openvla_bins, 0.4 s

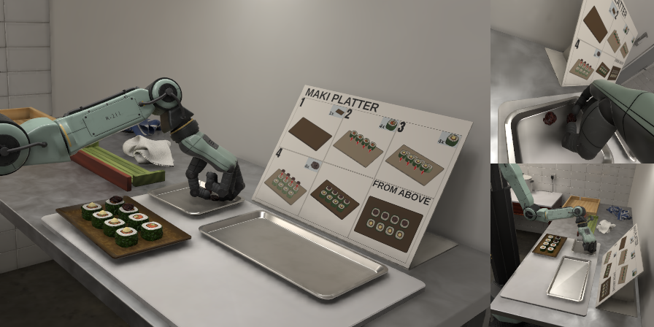R -69 85 1275, -7 95 29, 99 10 -9, 9, tips 22 36 128, 24 75 131, 8 53 80, -13 49 71. Base. Camera 473, 7 -95 -29

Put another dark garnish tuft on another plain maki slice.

125 99 111 128 128 128 12 128 128 128 128 128 128 128 129 128 128 129 127 128 128 128
